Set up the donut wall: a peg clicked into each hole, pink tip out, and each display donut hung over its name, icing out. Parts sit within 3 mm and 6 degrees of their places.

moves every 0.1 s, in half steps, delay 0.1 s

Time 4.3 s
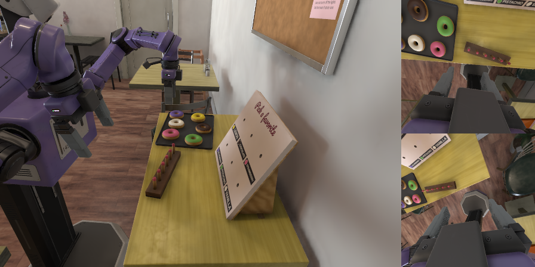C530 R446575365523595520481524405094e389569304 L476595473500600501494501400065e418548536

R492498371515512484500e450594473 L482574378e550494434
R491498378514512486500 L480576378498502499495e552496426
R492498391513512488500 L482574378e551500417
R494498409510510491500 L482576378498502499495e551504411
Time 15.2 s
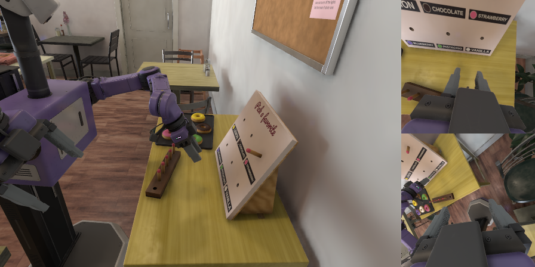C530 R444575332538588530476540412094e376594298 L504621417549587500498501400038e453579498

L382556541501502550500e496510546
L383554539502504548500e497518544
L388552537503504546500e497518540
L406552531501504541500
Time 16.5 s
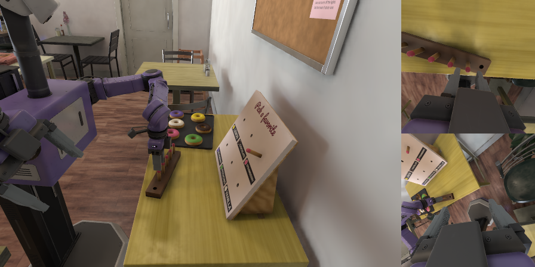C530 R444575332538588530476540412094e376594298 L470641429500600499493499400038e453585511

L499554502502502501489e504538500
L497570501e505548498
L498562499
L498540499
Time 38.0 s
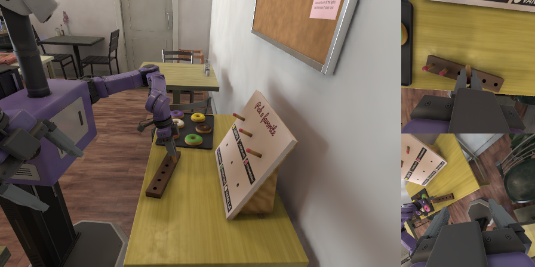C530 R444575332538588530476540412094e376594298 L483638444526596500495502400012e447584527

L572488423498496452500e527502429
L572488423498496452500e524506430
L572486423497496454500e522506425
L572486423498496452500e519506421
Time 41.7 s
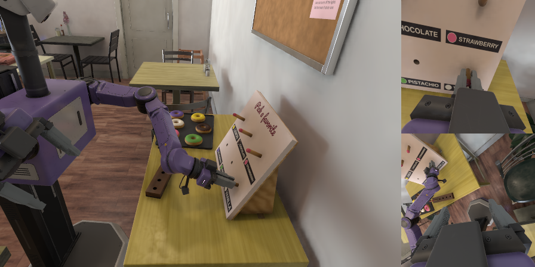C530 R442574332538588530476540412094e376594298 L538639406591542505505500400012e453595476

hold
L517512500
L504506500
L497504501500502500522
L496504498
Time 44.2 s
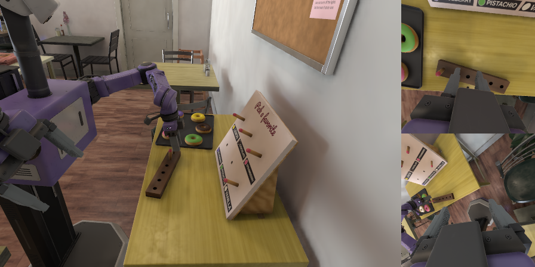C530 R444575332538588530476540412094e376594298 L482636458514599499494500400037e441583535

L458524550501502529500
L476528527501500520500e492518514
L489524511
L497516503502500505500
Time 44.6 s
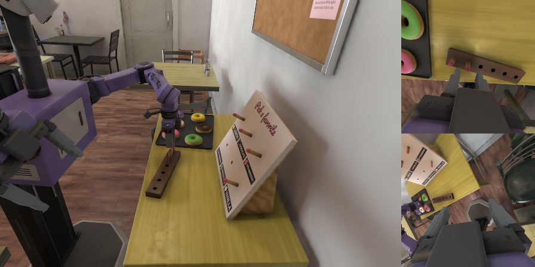C530 R444575332538588530476540412094e376594298 L477640464502600499493500400037e439584539

hold
hold
hold
hold
L500526500500500500494
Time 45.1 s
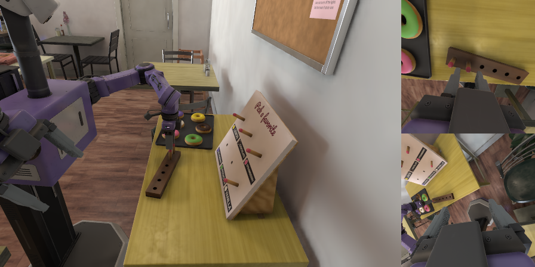C530 R444575332538588530476540412094e376594298 L477641464500600500493500400037e439586539

L498552499498500499489
L498568499
L498562499e501532503
L498540499e502524501
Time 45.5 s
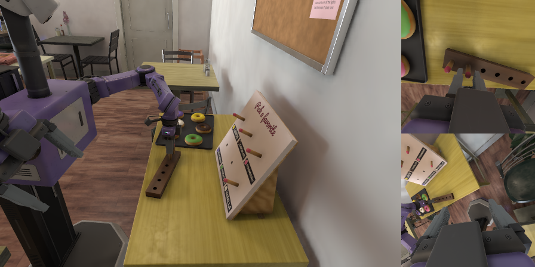C530 R444575332538588530476540412094e376594298 L476649464500600500493500400026e439588539

hold
L500504500500500500500
L500500500500500500474
hold
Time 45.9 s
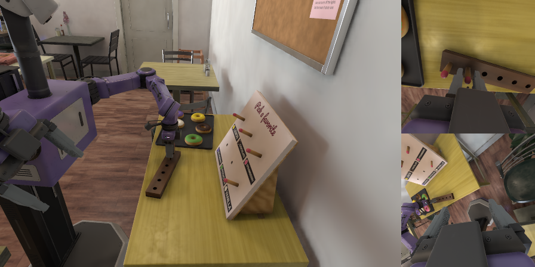C530 R444575332538588530476540412094e376594298 L476653464500600500493500400024e440591539

L500500500
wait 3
L500476500
L500450500
L505430498500500489500
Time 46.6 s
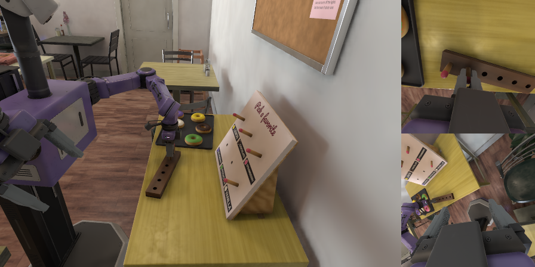C530 R444575332538588530476540412094e376594298 L476652464500600500493500400013e440591539

L513428494501498477500e491470507
L529444486499496465500e496480500
L545462475499496459500e505492493
L557478465499496454500e513496484
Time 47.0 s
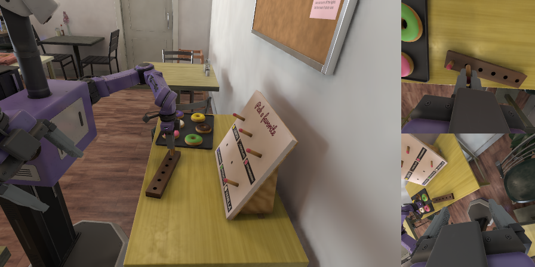C530 R444575332538588530476540412094e376594298 L479640463514599500494501400013e439585539

L564484459499496454500e521504474
L567486458500496452500
L567488458500496452500
L567488458500496452500
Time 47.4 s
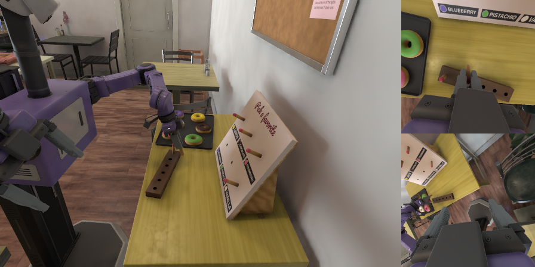C530 R444575332538588530476540412094e376594298 L490637456539592501497502400013e442585535

L565488457499496454500
L566486455497496454500e524512462
L566486455497496454500e524518462
L567486458500496452500
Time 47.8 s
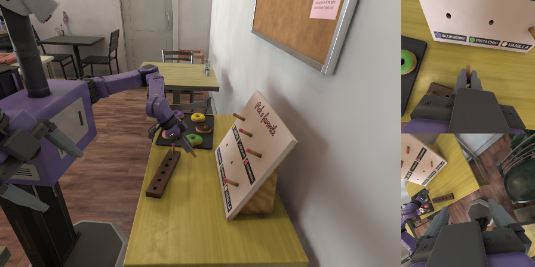C530 R444575332538588530476540412094e376594298 L500635450559580501500502400013e445586530

L564486459500496452500
L564484459500496452500
L559486461498498456500
L557492467501498461500
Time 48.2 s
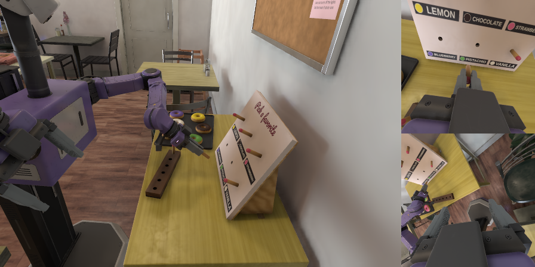C530 R444575332538588530476540412094e376594298 L511633442579561503503501400013e450588522

L553498476499498470500e514522467
L544504488500498478500
L534508496499500487500
L521508502
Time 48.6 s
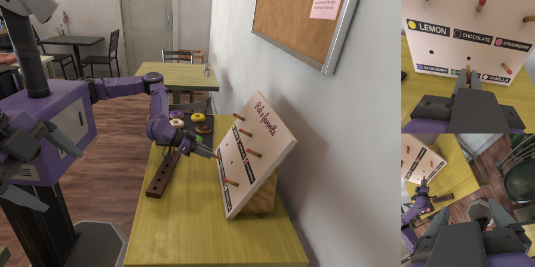C530 R444575332538588530476540412094e376594298 L521632437590544504505500400013e452591515

hold
L502500501
hold
hold
L515506500
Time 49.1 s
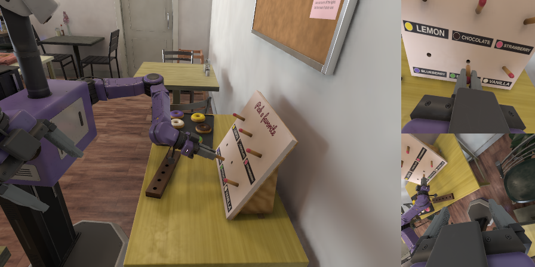C530 R444575332538588530476540412094e376594298 L522633438590543504504500400013e452592515

L528514500501498498500
L539518501
L536518502
L532516502
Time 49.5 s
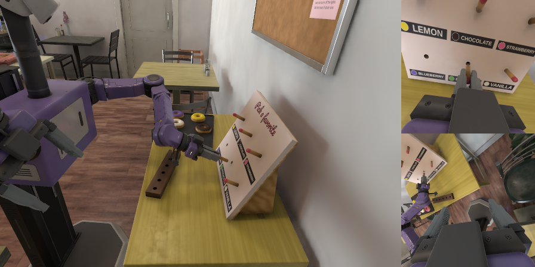C530 R444575332538588530476540412094e376594298 L527635438591542505505500400013e453592514

L525512502
L523512503
L523510501
L523512501
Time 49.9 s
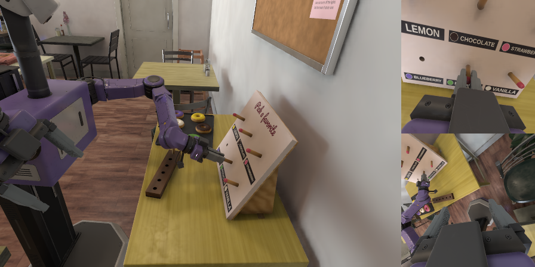C530 R444575332538588530476540412094e376594298 L532637438591542505505500400013e453593512

L527514502
L532516502
L533518503
L540522503e503516493
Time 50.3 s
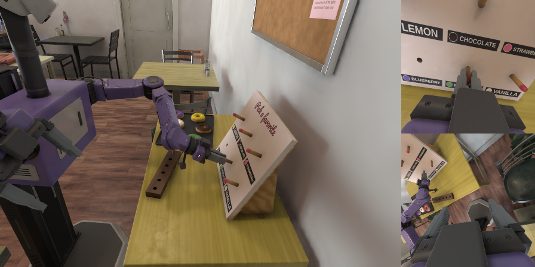C530 R443574332538588530476540412094e376594298 L533638438591542505505500400013e454594511

L544526503
L542524504
L533520503499502502500
hold
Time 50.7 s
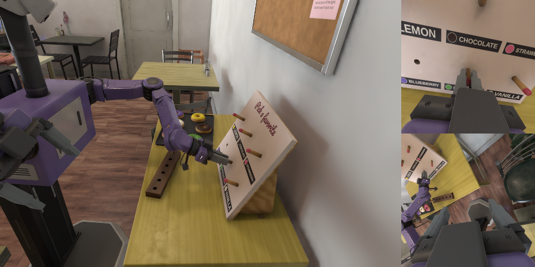C530 R442574332538588530476540412094e376594298 L536639438591541505505501400013e454595509

L527518502
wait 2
L513510501
L499504502499500502522
L496504500
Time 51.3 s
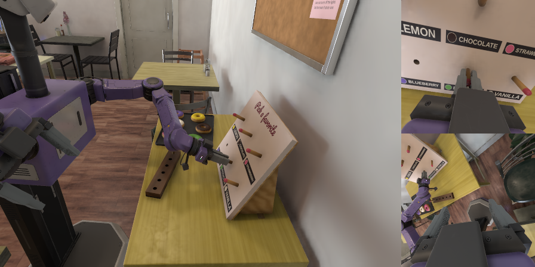C530 R442574332538588530476540412094e376594298 L536639438591541504505500400013e454595510

hold
hold
R495498502 L490492503499500502500
L472488500501500509500
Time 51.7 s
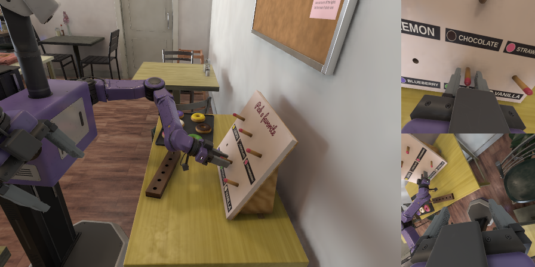C530 R444575332538588530476540412094e376594298 L535639438591542504505500400035e454595510

L446482500501502520500
R500500500 L419476508501504530500
L409478523501504539500e482468549
L410488541501504546500e476476564
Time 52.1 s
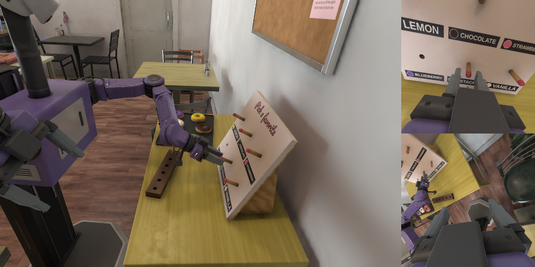C530 R444575332538588530476540412094e376594298 L528637438586550504504501400035e453592514

L418498553500504548500
L425502562500504548500
L426506565500504548500
L424504564501504550500
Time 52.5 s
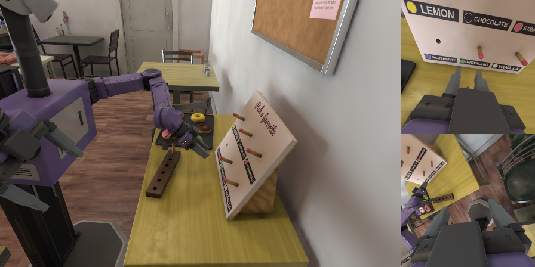C530 R444575332538588530476540412094e376593298 L514635446571571502501501400035e448587524

L424504564501504550503e464488557
L424502566501504550500e464492552
L424502566502504548500e462494551
L424502566502504548500e463496548
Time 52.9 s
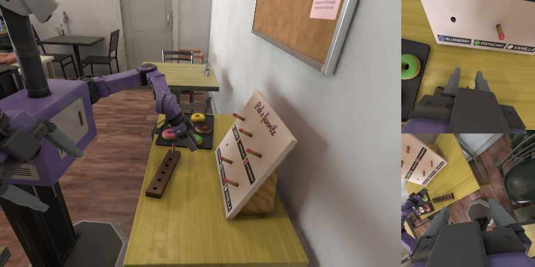C530 R444575332538588530476540412094e376594298 L501636457549587500498502400038e442585534

L422500565502504548500
L422500564500504548500
L428502561501504546500
L438510552501504541500
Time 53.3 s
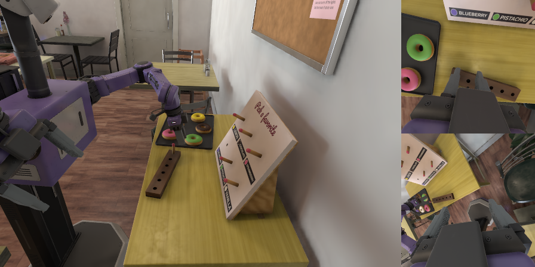C530 R444575332538588530476540412094e376594298 L488636468524597500495501400038e436584542

L451518541501504535500
L471526525501502524500
L487526512500500515500
L496520505
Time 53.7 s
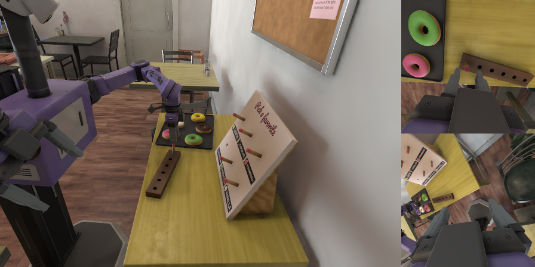C530 R444575332538588530476540412094e376594298 L479639475502600500492500400038e432584546

hold
hold
hold
hold
L498518499500500500496e502514501
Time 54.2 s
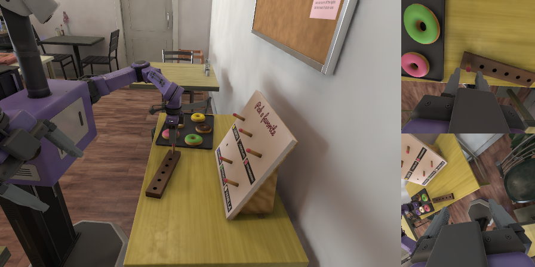C530 R444575332538588530476540412094e376594298 L479641476500600500493500400038e432585546

L498534499500500500491e505522498
L498552499
L498556499
L498550499
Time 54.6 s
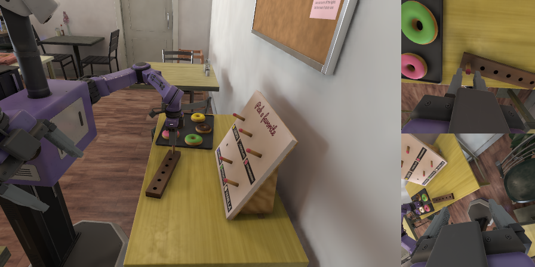C530 R444575332538588530476540412094e376594298 L479647476500600500493500400029e433588546

L498536499
L498520499
L500510500500500500497
hold
